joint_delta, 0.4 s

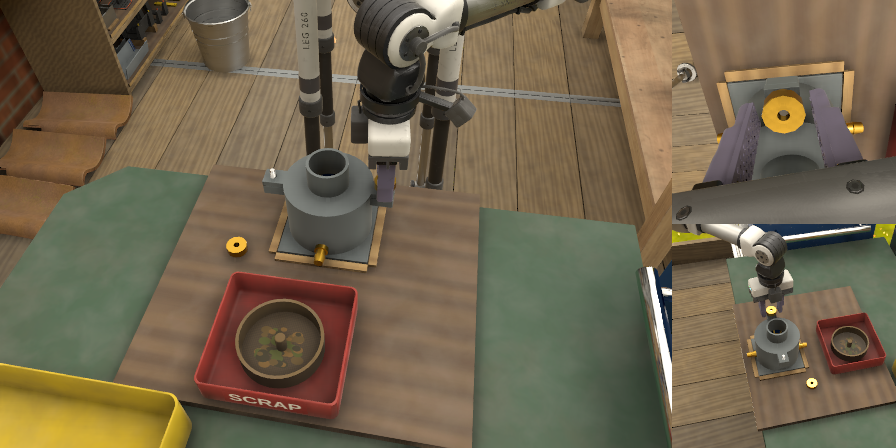R joints -63 111 78 112 66 92 -144, 671 17 125, 1 0 -100, 100 3 1, 39. Torso joints 502. Camera 1198 7 665, -64 -7 -77, -7 100 -3

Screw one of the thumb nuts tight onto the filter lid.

R490538523499472464276479
